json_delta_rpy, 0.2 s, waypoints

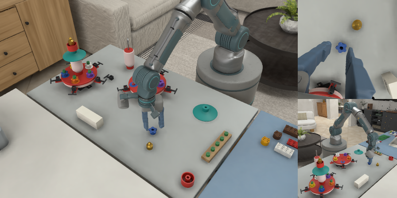R 642 -47 797, 1 0 -100, 74 -68 1, 45. Base. Camera 1216 465 1640, -56 -49 -67, -64 77 -3

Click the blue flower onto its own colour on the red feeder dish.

{"arm": {"position": {"x": 0.3, "y": -0.1, "z": -6.8}}, "base": {"forward": 0.1, "left": 0.1, "turn_left": 0.0}}
